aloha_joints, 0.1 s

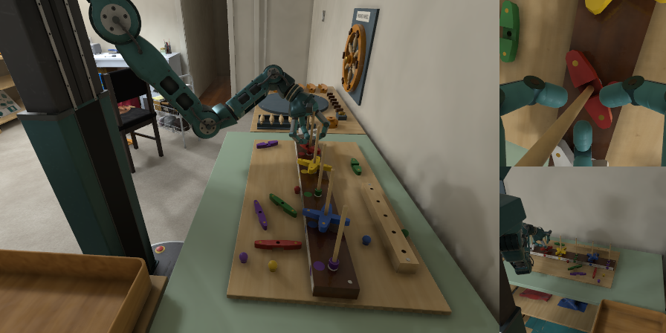R joints -30 27 95 -45 -79 -143, 584 144 85, 30 -20 -93, -89 28 -35, 35, tips 0 -25 137, 23 13 136, -23 13 136. Torso joints 620. Base. Camera 476 -694 476, -10 85 -51, 99 11 -1
[-0.516, 0.470, 1.660, -0.778, -1.372, -2.501, 0.24, 0.000, -0.025, 0.137, 0.023, 0.013, 0.136, -0.023, 0.013, 0.136, 0.620, 0.000, 0.000, 0.000]

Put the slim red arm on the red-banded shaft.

[-0.500, 0.521, 1.783, -0.755, -1.510, -2.606, 0.22, 0.000, -0.025, 0.136, 0.022, 0.012, 0.135, -0.022, 0.012, 0.135, 0.620, 0.000, 0.000, 0.000]
